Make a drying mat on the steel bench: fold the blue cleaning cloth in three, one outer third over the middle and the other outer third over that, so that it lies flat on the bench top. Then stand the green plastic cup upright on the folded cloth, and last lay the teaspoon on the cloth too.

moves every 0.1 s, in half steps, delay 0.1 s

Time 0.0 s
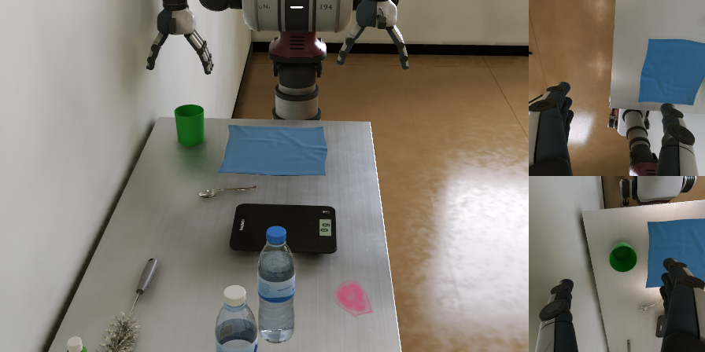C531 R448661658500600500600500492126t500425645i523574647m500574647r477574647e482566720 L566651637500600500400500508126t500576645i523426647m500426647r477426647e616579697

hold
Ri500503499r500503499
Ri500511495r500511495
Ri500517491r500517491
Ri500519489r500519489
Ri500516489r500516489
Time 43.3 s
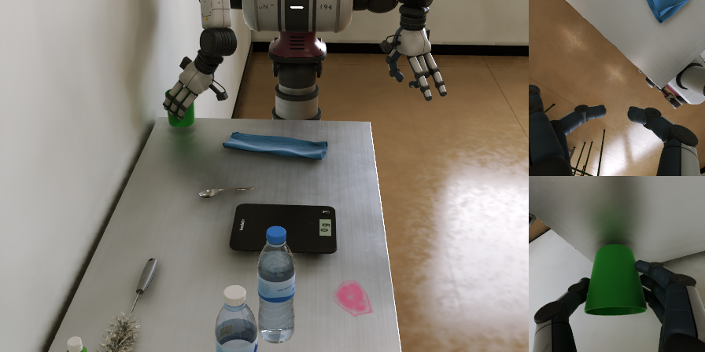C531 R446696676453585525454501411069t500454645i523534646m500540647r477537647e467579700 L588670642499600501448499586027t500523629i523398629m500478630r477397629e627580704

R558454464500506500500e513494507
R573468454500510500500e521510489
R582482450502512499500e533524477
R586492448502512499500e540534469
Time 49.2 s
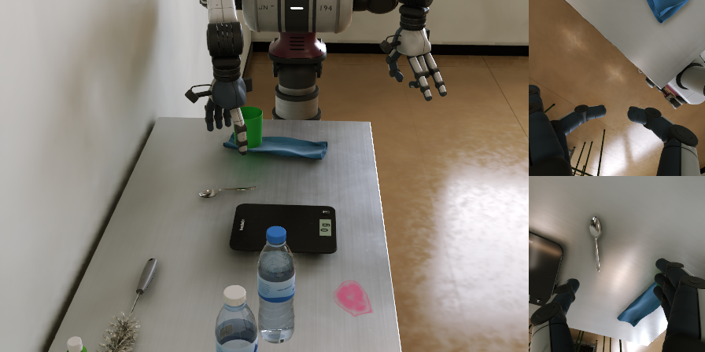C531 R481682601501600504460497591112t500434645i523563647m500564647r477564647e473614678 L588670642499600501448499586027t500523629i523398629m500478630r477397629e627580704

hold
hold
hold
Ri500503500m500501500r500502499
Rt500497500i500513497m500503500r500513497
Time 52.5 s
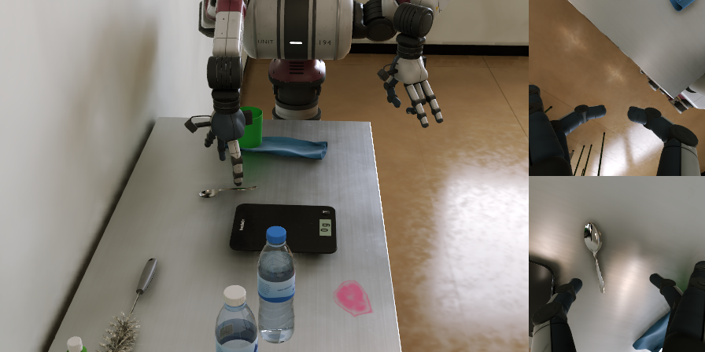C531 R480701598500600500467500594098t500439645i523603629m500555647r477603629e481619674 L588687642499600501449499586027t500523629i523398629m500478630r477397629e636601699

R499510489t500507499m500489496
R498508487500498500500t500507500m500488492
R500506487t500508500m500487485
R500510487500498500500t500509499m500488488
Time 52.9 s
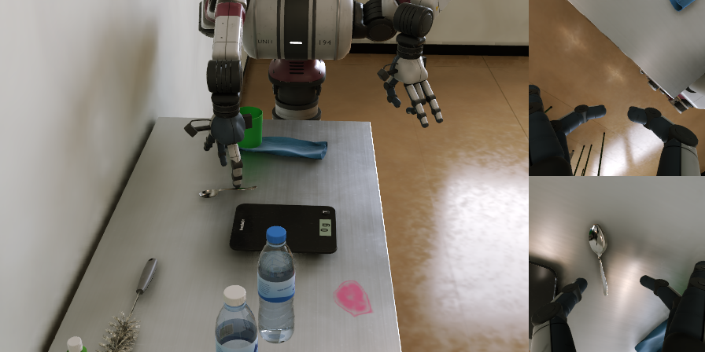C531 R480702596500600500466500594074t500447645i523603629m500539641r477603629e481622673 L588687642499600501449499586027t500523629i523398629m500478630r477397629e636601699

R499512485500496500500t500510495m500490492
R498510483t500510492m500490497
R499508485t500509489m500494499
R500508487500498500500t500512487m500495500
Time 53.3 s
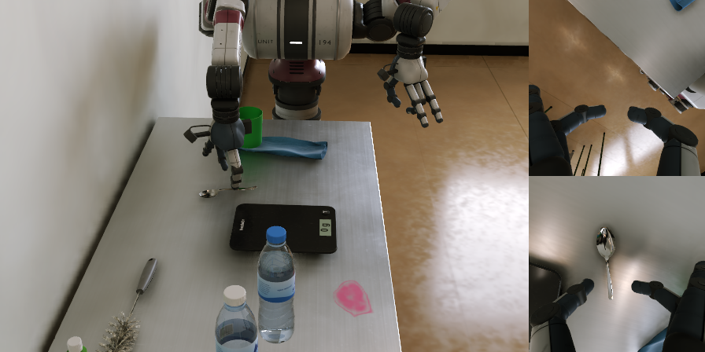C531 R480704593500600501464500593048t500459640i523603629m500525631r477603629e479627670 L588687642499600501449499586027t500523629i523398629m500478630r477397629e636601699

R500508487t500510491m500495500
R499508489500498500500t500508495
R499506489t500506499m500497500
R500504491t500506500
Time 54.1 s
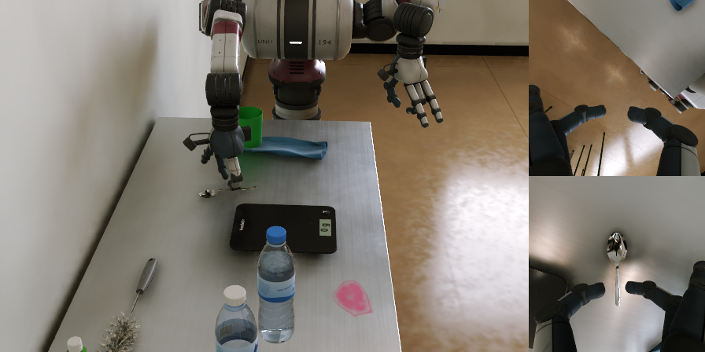C531 R479706589500600501462499592024t500476629i523601630m500518630r477603629e477635667 L588687642499600501449499586027t500523629i523398629m500478630r477397629e636601699

Rt500501500i500502499m500502501r500501499
Rt500502500i500501500r500502498
R497506499498502501500
R495516498498508501500r500504496
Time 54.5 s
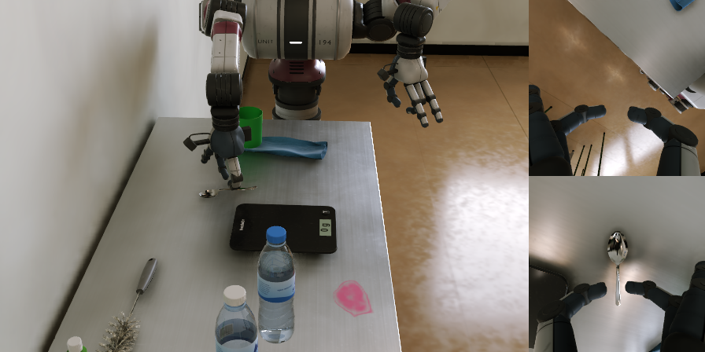C531 R479706589500600501462500592023t500478629i523603629m500519631r477599632e477635667 L588687642499600501449499586027t500523629i523398629m500478630r477397629e636601699

R492526497500510500500r500503497
R495530498500508500500r500503498
R497524499
R500510500r500504496
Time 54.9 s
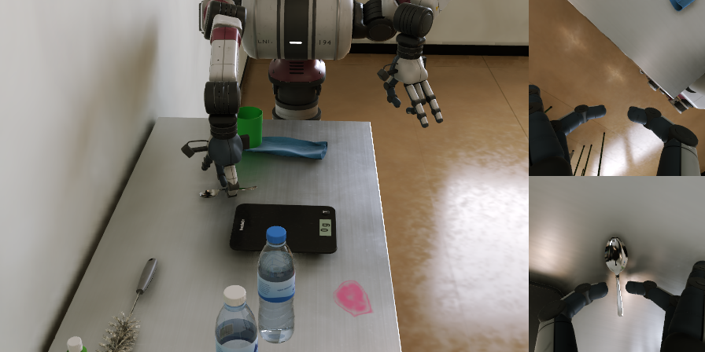C531 R478712588500600500467500594022t500479629i523602630m500519631r477600632e477637666 L588687642499600501449499586027t500523629i523398629m500478630r477397629e636601699

Rr500502498
Rt500502500m500498500
Rt500505500m500495500
hold
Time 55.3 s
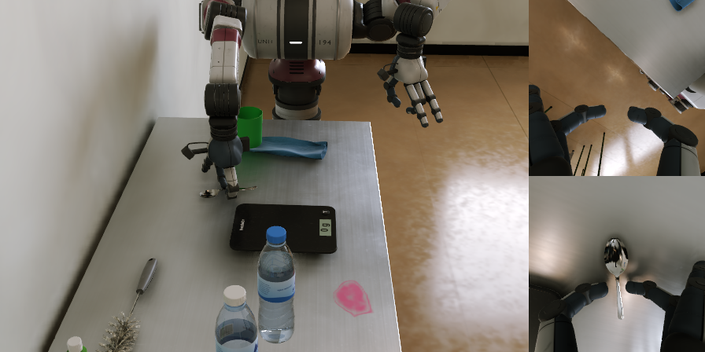C531 R478712588500600500467500594021t500480629i523602630m500518631r477602629e477638666 L588687642499600501449499586027t500523629i523398629m500478630r477397629e636601699

Rt500504500m500495500
Rt500503500m500495500
Rt500503500m500495500
Rt500504500m500495500
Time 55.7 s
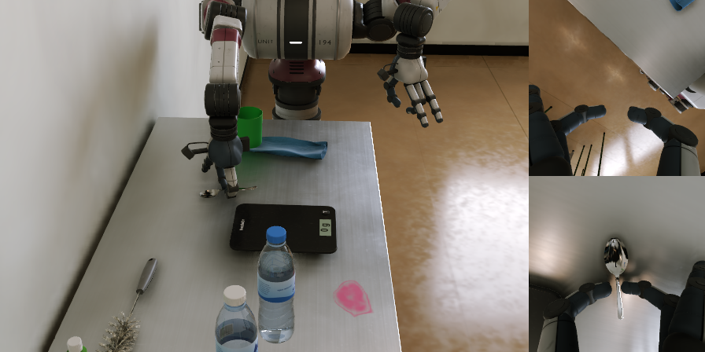C531 R478712588500600500467500594010t500484629i523602630m500512631r477602629e477638666 L588687642499600501449499586027t500523629i523398629m500478630r477397629e636601699

Rt500504500m500495500
Rt500504500m500495500
Rt500504500m500495500
Rt500500499m500499499
Rt500502498i500499501m500496497r500498502
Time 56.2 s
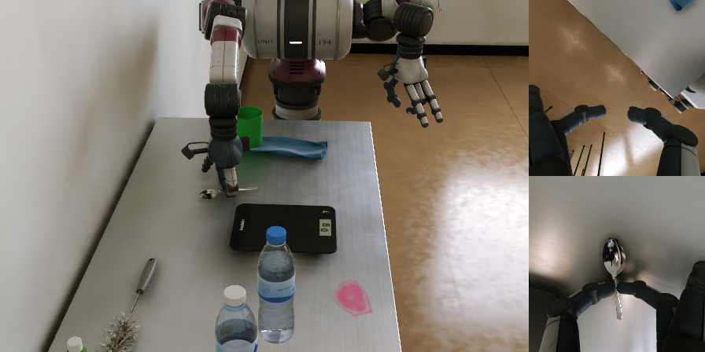C531 R478712588500600500467500594001t500488630i523602630m500507631r477602629e477638666 L588687642499600501449499586027t500523629i523398629m500478630r477397629e636601699

Rt500503497i500495504m500494496r500494505
Ri500492506
Rr500494505
Ri500494505r500494505
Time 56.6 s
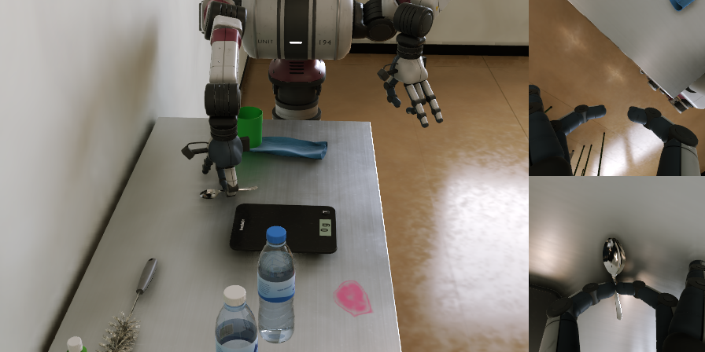C531 R478712588500600500467500594000t500489629i523597634m500506630r477598633e477638666 L588687642499600501449499586027t500523629i523398629m500478630r477397629e636601699

R500502500i500493504m500496498r500493505
Ri500494504r500496503
R500496500
R500490500i500495503r500498501
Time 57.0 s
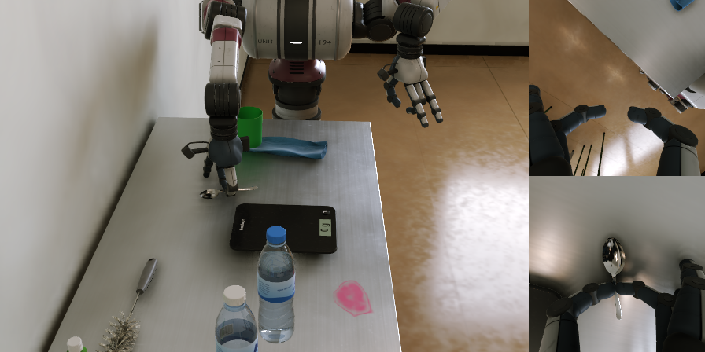C531 R478712588500600500467500594000t500489628i523590639m500505630r477592638e477637666 L588687642499600501449499586027t500523629i523398629m500478630r477397629e636601699

R503478501t500503499r500499500
R507470505500498500500
R516460514500488500500r500497502
R529454521500474500500m500496498r500495503
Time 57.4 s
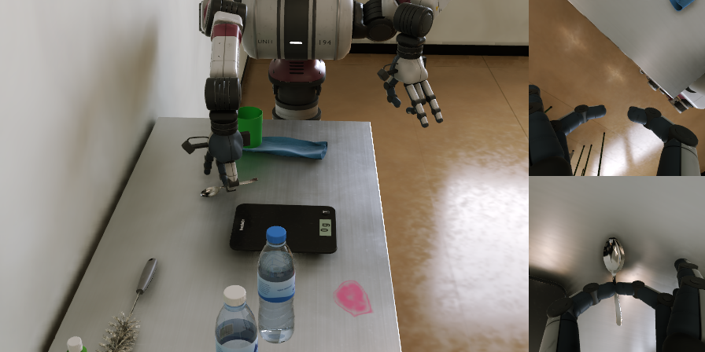C531 R479708589500600500467500594000t500489629i523586641m500505630r477590639e478635667 L588687642499600501449499586027t500523629i523398629m500478630r477397629e636601699

R541460528500460500500
R548476534500450500500
R550490533500444500500e515458521
R549494531502442499500e503466519
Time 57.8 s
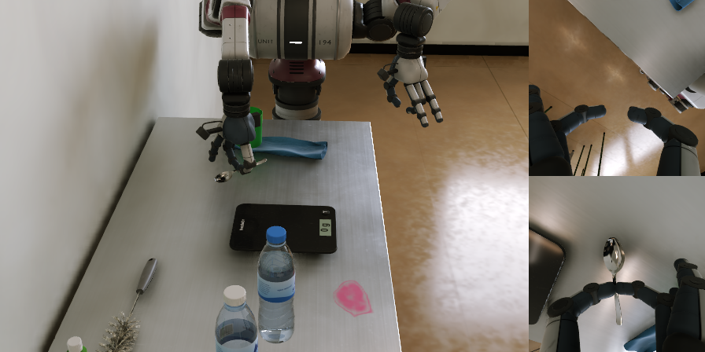C531 R487701594500600499443500582000t500489629i523586641m500505630r477586641e483624672 L588687642499600501449499586027t500523629i523398629m500478630r477397629e636601699

R549496531502442499500e495470516
R550496533500442500500e499470516
R548496534500442500500e505472518
R547496535502444499500e501476515
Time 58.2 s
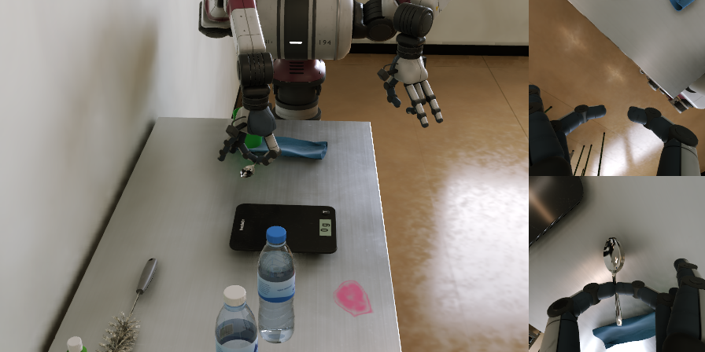C531 R497700601500600500414500551000t500489629i523586641m500505630r477585641e483617676 L588687642499600501449499586027t500523629i523398629m500478630r477397629e636601699

R543498537502444499500e488478513
R540502536502444499500e488480513
R536498536499442498500
R535500538500442500500
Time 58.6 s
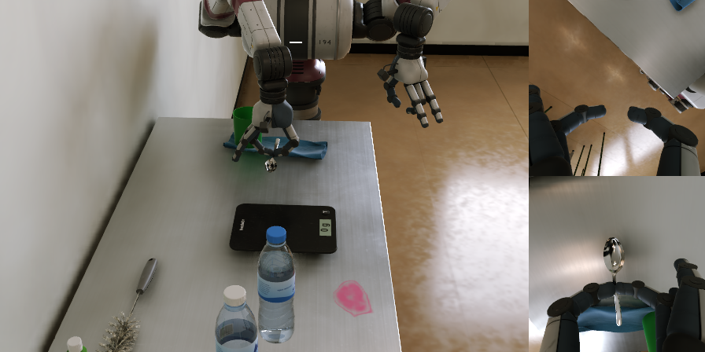C531 R506699608500600500401500512000t500489629i523586641m500505630r477585641e483612679 L588687642499600501449499586027t500523629i523398629m500478630r477397629e636601699

R532500537500444500500
R532502537502444499500
R532502537502444499500
R531502538502444499500
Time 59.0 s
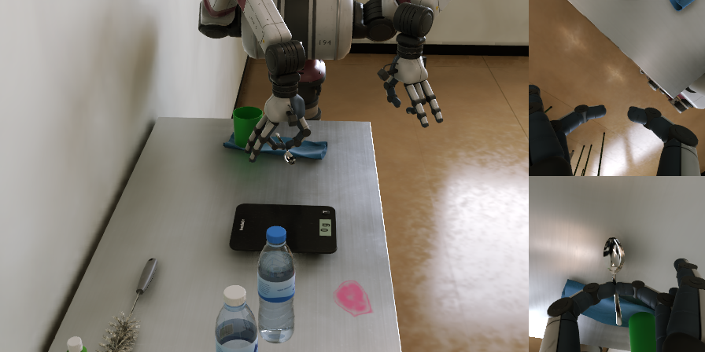C531 R514699617500600500405500470000t500489629i523586641m500505630r477585641e483608682 L588687642499600501449499586027t500523629i523398629m500478630r477397629e636601699

R527502540500442500500
R523502542499442498500e483486506
R520504544501444497500e477486507
R514506546502444499500e482486509
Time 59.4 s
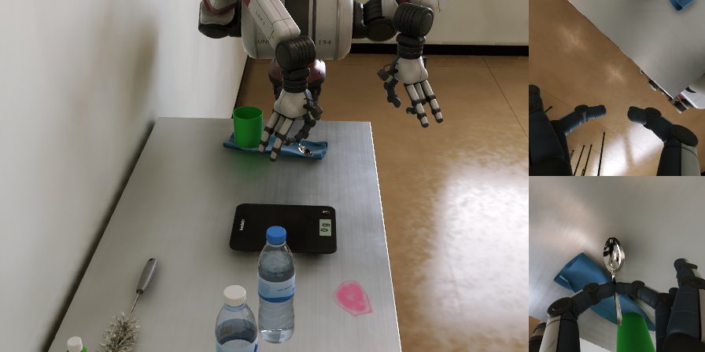C531 R520700625500600500425500433000t500489629i523586641m500505630r477585641e481605684 L588687642499600501449499586027t500523629i523398629m500478630r477397629e636601699

R511512548500444500500e482486509
R506516551500444500500e481488507
R501528547500452500500e485496501
R500540540502464499500e491504496
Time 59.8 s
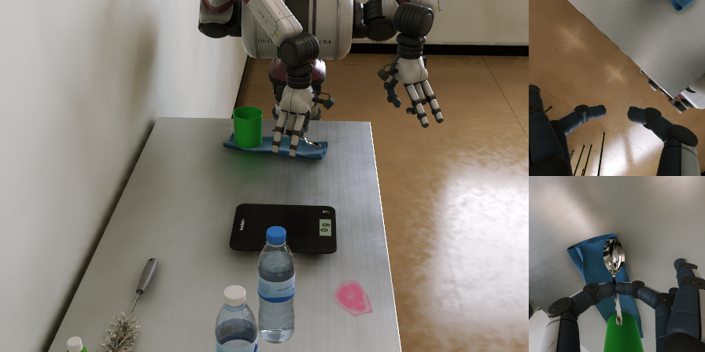C531 R522702635501600500459500409000t500489629i523586641m500505630r477585641e477602686 L588687642499600501449499586027t500523629i523398629m500478630r477397629e636601699

R502540526502478499500e501508493
R500530513e501508493
R498516505e502506495
Re499502498
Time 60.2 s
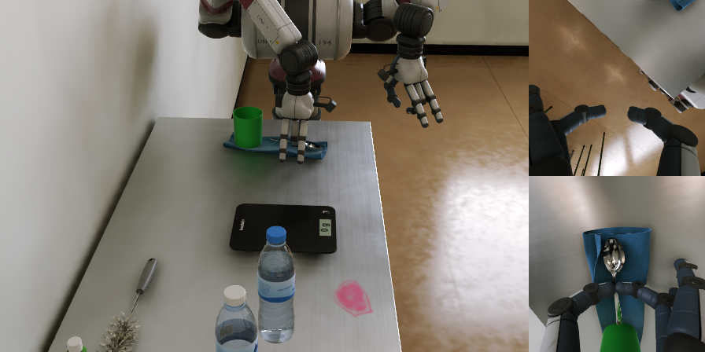C531 R522710641501600500476501403000t500489629i523586641m500505630r477585641e477603685 L588687642499600501449499586027t500523629i523398629m500478630r477397629e636601699

hold
hold
R500500500499500503500m500496498
Rt500501499m500498499
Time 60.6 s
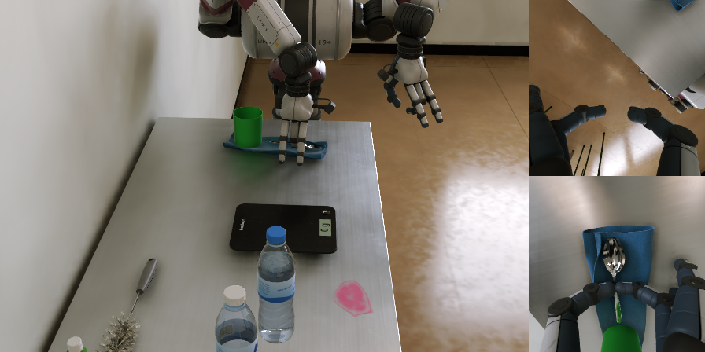C531 R522710641501600501476501403000t500489629i523586641m500505630r477585641e476603685 L588687642499600501449499586027t500523629i523398629m500478630r477397629e636601699

Rt500499500m500501500
Rt500498500m500502500
Rt500497500m500504500
Rt500495500m500504500
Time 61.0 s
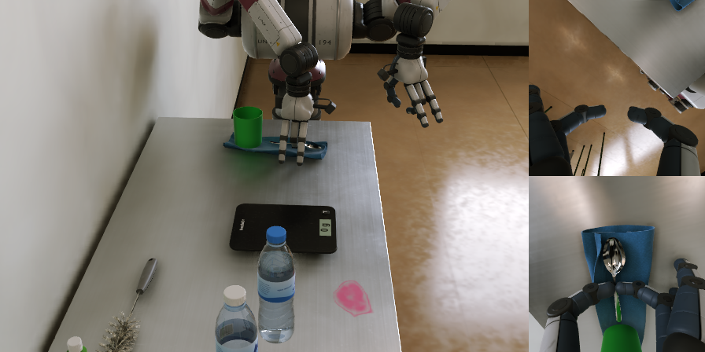C531 R522711641500600500476500403001t500488629i523586641m500506630r477585641e477603685 L588687642499600501449499586027t500523629i523398629m500478630r477397629e636601699

Rt500490500i500507496m500512500r500507496
Rt500493500i500512492r500512492
Ri500513491r500513491
Ri500510492r500510492
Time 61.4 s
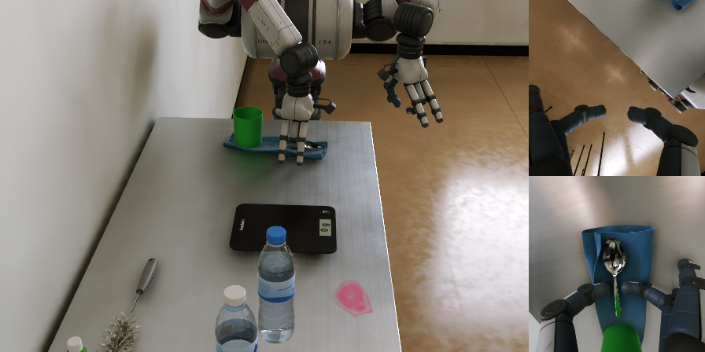C531 R522710641500600500476500403017t500481629i523591638m500515630r477591638e477603685 L588687642499600501449499586027t500523629i523398629m500478630r477397629e636601699

Ri500506495r500506495
Rr500504497
Ri500502498
R500488500r500501499
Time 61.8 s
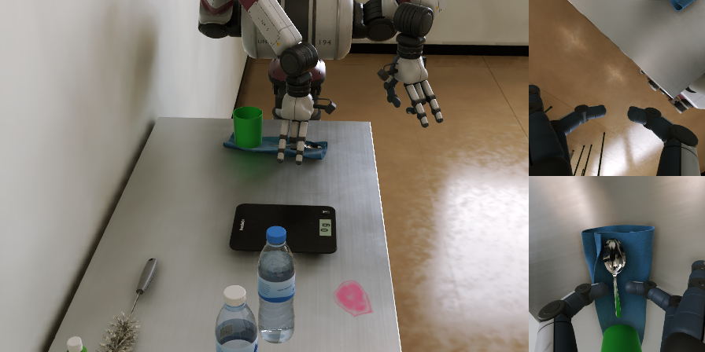C531 R522710641500600500476500403022t500479629i523601630m500519630r477602630e477603685 L588687642499600501449499586027t500523629i523398629m500478630r477397629e636601699

R500470500
R500442496r500502498
R502422490e478478518
R502408477
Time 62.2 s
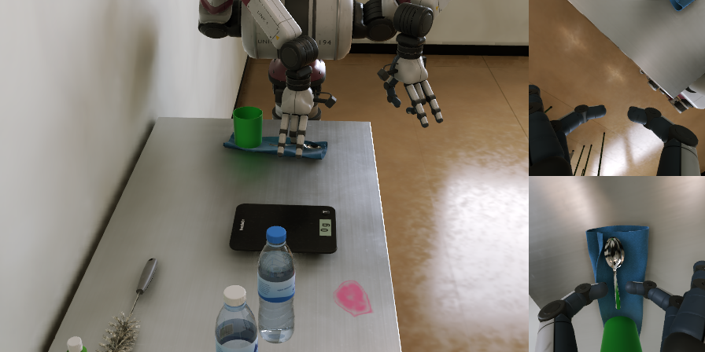C531 R522704641500600500476500403022t500479629i523602629m500519630r477601631e476600687 L588687642499600501449499586027t500523629i523398629m500478630r477397629e636601699

R503402465
R503406453
R505414448
R504434451
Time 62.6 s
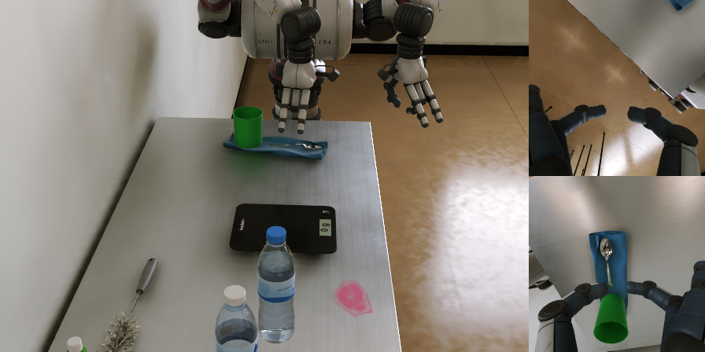C531 R522684634500600500476500403022t500479629i523602629m500519630r477601631e473597690 L588687642499600501449499586027t500523629i523398629m500478630r477397629e636601699

R503452462
R503474479
hold
hold
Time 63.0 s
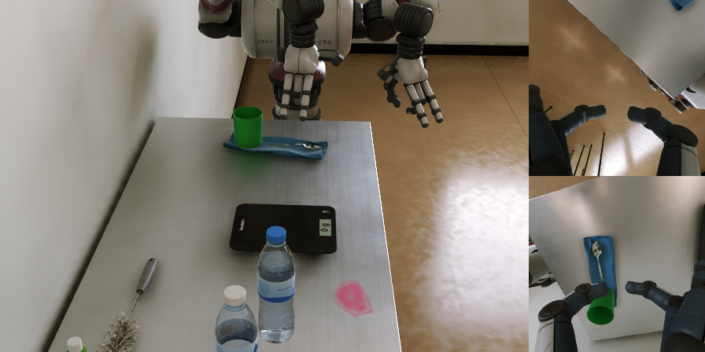C531 R523673626500600500476500403022t500479629i523602629m500519630r477601631e476599688 L588687642499600501449499586027t500523629i523398629m500478630r477397629e636601699

hold
hold
hold
hold
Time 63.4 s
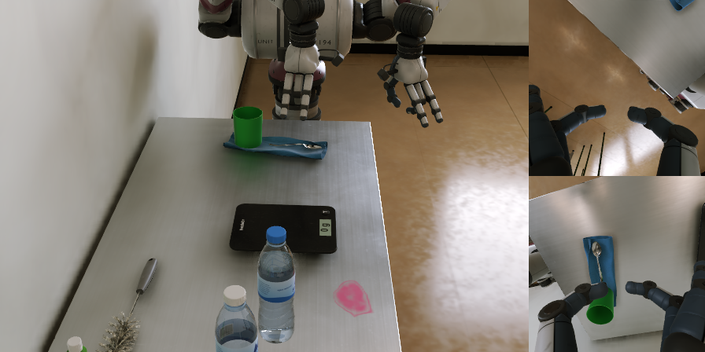C531 R523673626500600500476500403022t500479629i523602629m500519630r477601631e476599688 L588687642499600501449499586027t500523629i523398629m500478630r477397629e636601699

hold
hold
hold
hold
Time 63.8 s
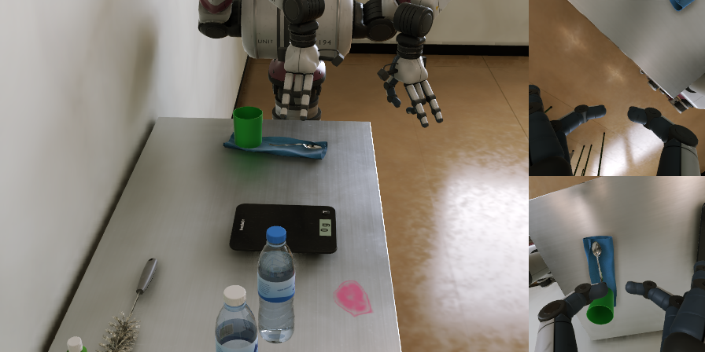C531 R523673626500600500476500403022t500479629i523602629m500519630r477601631e476599688 L588687642499600501449499586027t500523629i523398629m500478630r477397629e636601699

done
